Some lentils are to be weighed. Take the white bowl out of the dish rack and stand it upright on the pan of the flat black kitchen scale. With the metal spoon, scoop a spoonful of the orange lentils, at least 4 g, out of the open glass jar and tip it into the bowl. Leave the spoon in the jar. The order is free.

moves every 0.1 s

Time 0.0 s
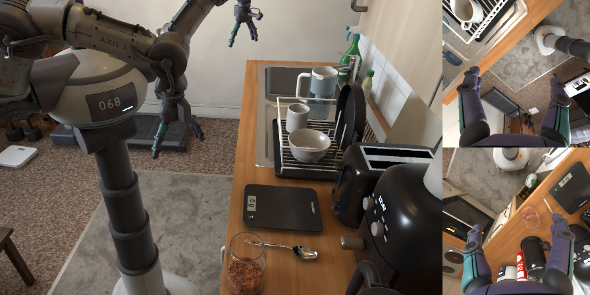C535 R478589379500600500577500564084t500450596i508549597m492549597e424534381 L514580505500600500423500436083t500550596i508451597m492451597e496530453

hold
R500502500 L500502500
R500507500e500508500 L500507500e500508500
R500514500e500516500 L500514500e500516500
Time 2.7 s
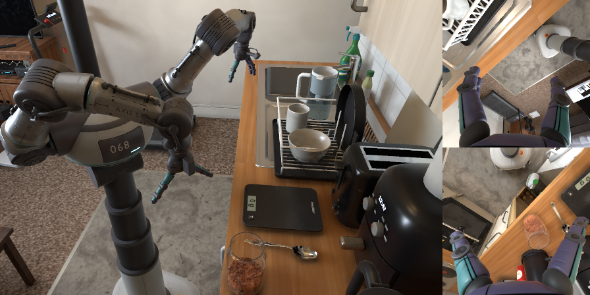C535 R478618379500600500577500564084t500430582i508569584m492569584e424563381 L514609505500600500423500436083t500550596i508451597m492451597e496559453

hold
hold
L502502498t500499500i500501500m500501500
L506504494500500499500t500495500i500505500m500505500
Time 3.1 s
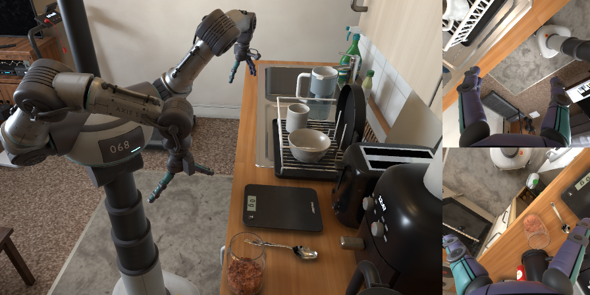C535 R478618379500600500577500564084t500427578i508571582m492571582e424563381 L514609505500600500423500436083t500550596i508451597m492451597e496559453

L510506490499500498500t500492500i500508500m500508500
L514509487t500490500i500510500m500510500
L519512483499500498500t500489500i500510500m500510500
L524515479499501497500t500491500i500511500m500511500
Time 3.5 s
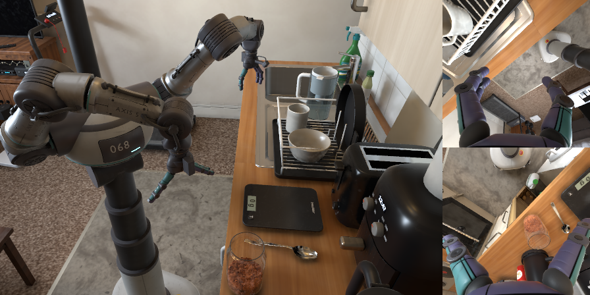C535 R478618379500600500577500564084t500427578i508572581m492572581e424563381 L522614498503600499423502437063t500537596i508463597m492463597e497561449

L528518475498501496500t500493500i500511500m500511500e508511487
R499500500 L530519473498500496500t500495500i500511500m500511500
L531519473498500496500t500495500i500511500m500511500
L531520472498501496500t500494500i500505500m500505500
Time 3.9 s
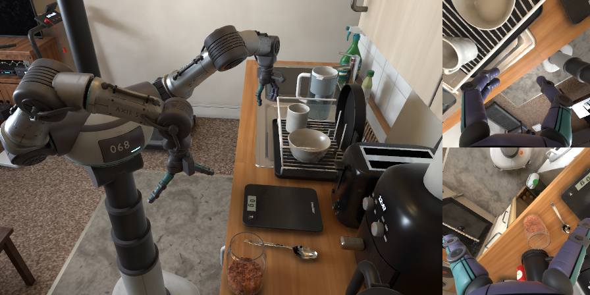C535 R478618379500600500577500564084t500427578i508572581m492572581e424563381 L536622486509599496422505437044t500531596i508476597m492476597e500566444

L532520472498501496500t500493500i500505500m500505500
L531519473498500496500t500492500i500503500m500503500e509516491
L528518475498500496500t500500499i500504499m500504499e509517491
L525516477499501497500t500487497i500513497m500513497
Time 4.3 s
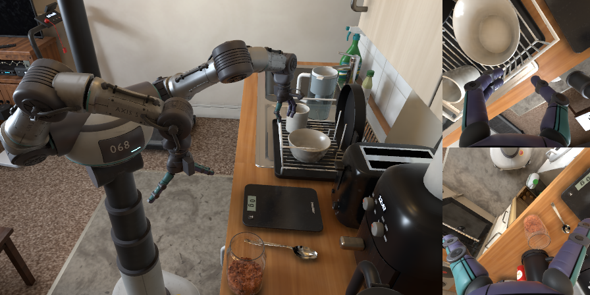C535 R478618379500600500577500564084t500427578i508572581m492572581e424563381 L549631474514599493422507438034t500525596i508480597m492480597e504572440

L521513481499501497500t500497500i500501500m500501500
L516510486t500492498i500504499m500504499
L512507490499500498500t500502501i500495501m500495501
L508504493
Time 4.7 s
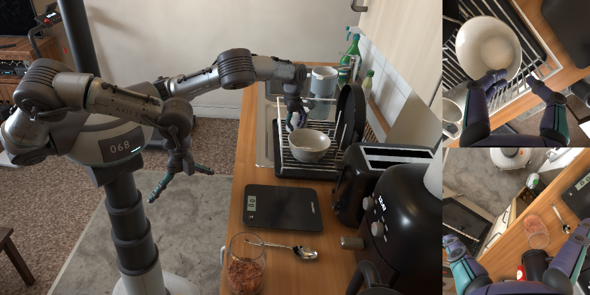C535 R478618379500600500577500564084t500427578i508572581m492572581e424563381 L556635468517598492422508438023t500518595i508484596m492484596e506577439

L503502497
hold
hold
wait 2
L500503500
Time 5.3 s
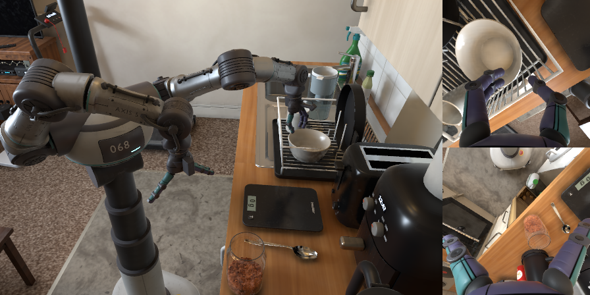C535 R478618379500600500577500564084t500427578i508572581m492572581e424563381 L557636468517598492422509438029t500521596i508480597m492480597e507577439

L501508499
L501514499
L501520499
L501524499
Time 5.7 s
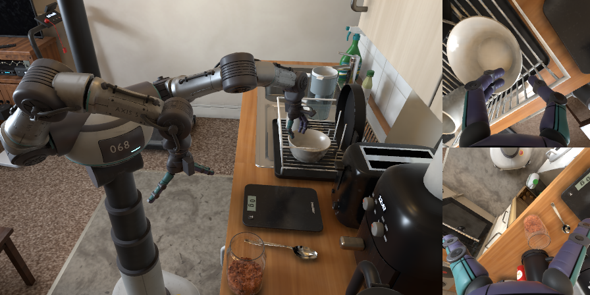C535 R478618379500600500577500564084t500427578i508572581m492572581e424563381 L557642467517598492422509438029t500521596i508480597m492480597e508580440

L502526498e507516499
L502524498
L501521498
L500516499
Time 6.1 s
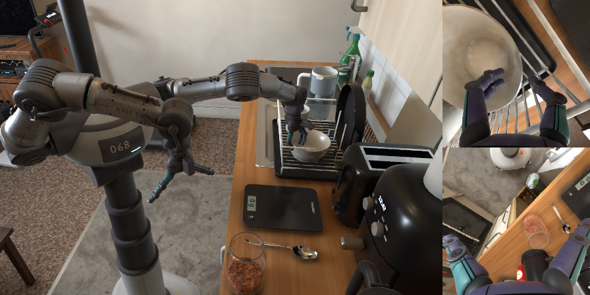C535 R478618379500600500577500564084t500427578i508572581m492572581e424563381 L558652466517598492422509438029t500521596i508480597m492480597e511586440

L501512500
L501508500
L500504500
L500502500
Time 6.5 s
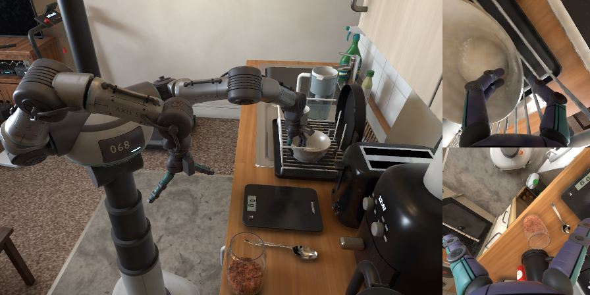C535 R478618379500600500577500564084t500427578i508572581m492572581e424563381 L558656466517598492422509438029t500521596i508480597m492480597e512588440

hold
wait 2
Lt500496500i500503500m500503500
Lt500495500i500505500m500505500
Lt500495500
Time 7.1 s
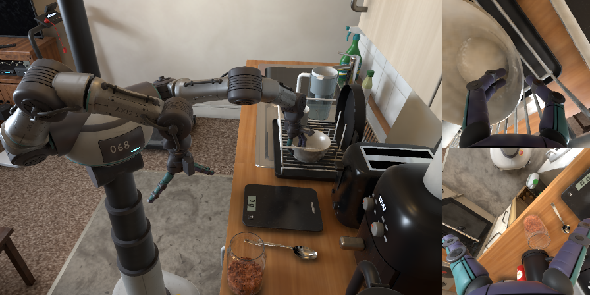C535 R478618379500600500577500564084t500427578i508572581m492572581e424563381 L559657466517598492422509438023t500517596i508483597m492483597e512588440

Lt500495500i500505500m500505500
Lt500495500i500505500m500505500
Lt500495500i500505500m500505500
Lt500495500i500505500m500505500
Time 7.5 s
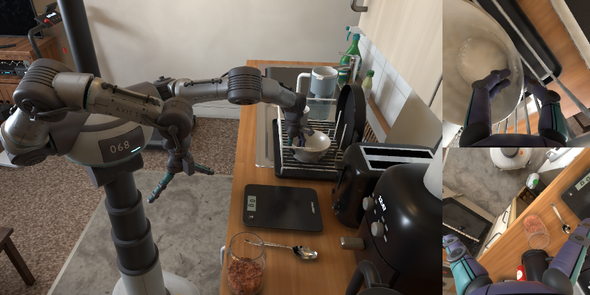C535 R478618379500600500577500564084t500427578i508572581m492572581e424563381 L559657466517598492422509438012t500512596i508488597m492488597e512588440

Lt500495500i500505500m500505500
Lt500495500i500505500m500505500
Lt500495500i500505500m500505500
Lt500495500i500505500m500505500
Lt500500499i500502500m500505500
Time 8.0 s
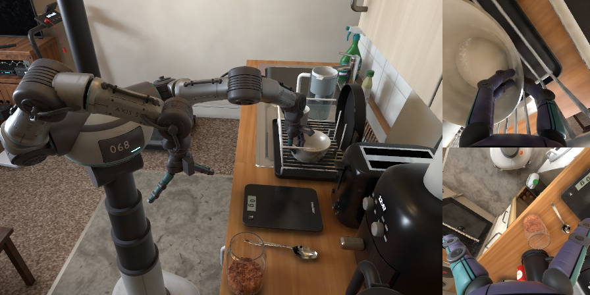C535 R478618379500600500577500564084t500427578i508572581m492572581e424563381 L558657466517598492422509438002t500507597i508493598m492494598e512588440

Lt500492496i500506497m500505497
Lt500481488i500515492m500514492
Lt500472478i500522486m500521486
Lt500471475i500523484m500522484
Lt500472476m500522485
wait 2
R499500499501501499500t500503503i500498502m500498502 L499497500
R499501498503503499500t500507506i500494505m500494505 L499495500501500499500
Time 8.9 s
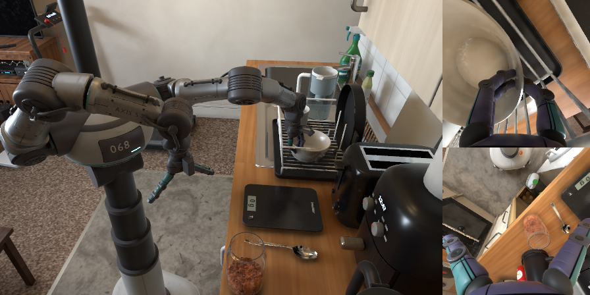C535 R478618379501600501578499563084t500427579i508572581m492572581e423563380 L558656466517598492422509438000t500505596i508495596m492496596e512588440

R497502497504505498500t500510509i500491507m500491507 L499491499503500496500
R496503496506508497500t500501501i500500501m500500501 L500487499505499493500
R495505494508510496500t500492492i500506494m500506494 L499484499508498490500
R494506493510511496500t500494494i500505495m500505495 L498483499510497488500e485491479
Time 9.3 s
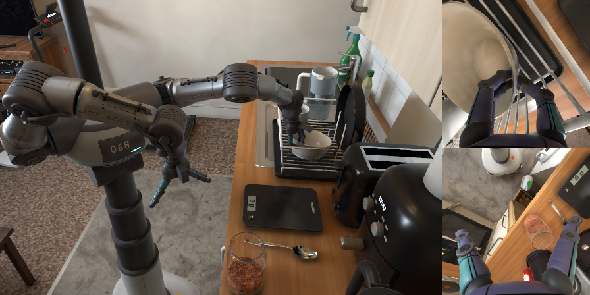C535 R477619377504600508583492555084t500436587i508564588m492564588e421563376 L559652466525597498424518438000t500504595i508494596m492495596e508584436

R494506492511512495500t500499499i500499500m500499500 L498483499511496487500t500475479i500525483m500523484
R494506492511513495500t500503502i500495503m500495503 L499485499512496486500t500477481i500526482m500524483
R494506492511513495500t500504503i500496502m500496502 L499487499512497486500t500478482i500527480m500526481
R494506492511514494500t500502502i500499500m500499500 L498488500512497486500
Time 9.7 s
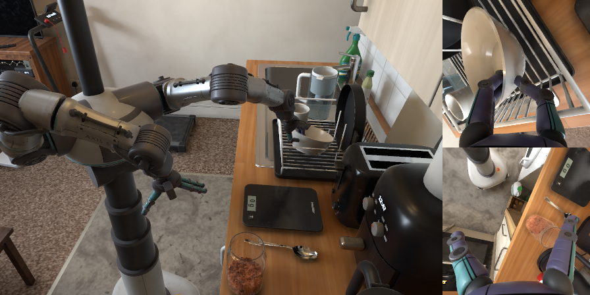C535 R474623374516596524591477533084t500434585i508562590m492562590e415564369 L558645466546587518435546440000t500502593i508493597m492493597e501581427

R493506492511514494500t500503503i500508493m500508493 L499487500511497487500
R493506493511513495500t500510507i500504497m500504497 L499484499510497488500t500478483
R494506493512513495500t500499499i500511491m500511491 L499478499508498490500
R494507492511513495500t500500499i500504496m500504496 L498473499506499493500e485496490
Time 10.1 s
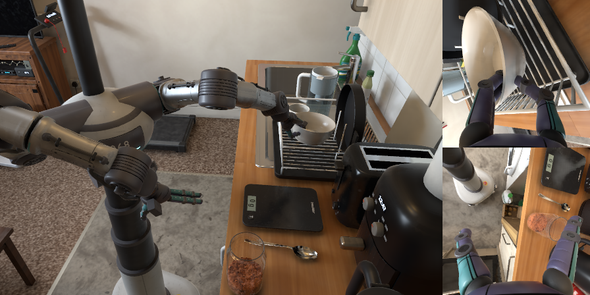C535 R472625371528590534593466512084t500439589i508564588m492564588e408566362 L558639466558576531446564445000t500502593i508493597m492493597e495581420

R493507492511513495500t500497498i500500499m500500499 L497473497503502496500
R493506493511513495500t500503502i500499500m500499500 L495476495501506498500t500479484i500528479m500527480
R494506493511513494500t500515508i500497502m500497502 L492483492501510499500
R494507493511513494500t500500499i500507493m500507493 L489490489501514500500
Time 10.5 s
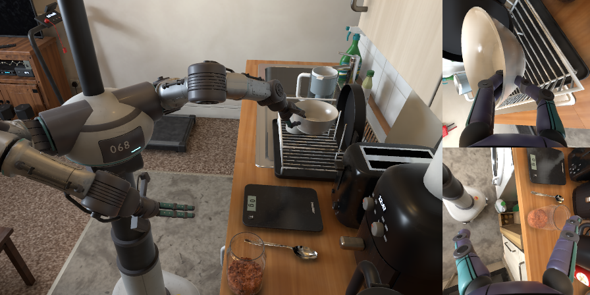C535 R470628367545579543589458483084t500440590i508563589m492563589e401570355 L556628464564571529445569452000t500502593i508493597m492494597e489576419

R493507493511513495500t500496497i500505495m500505495 L487496487500517500500
R493506493511513495500i500502497m500502497 L487499486500518499500
R494507493511513495500t500500501i500501499m500501499 L486500486500518499500t500479485m500527479
R494507493512513495500t500515508i500498501m500498501 L486501486500519499500
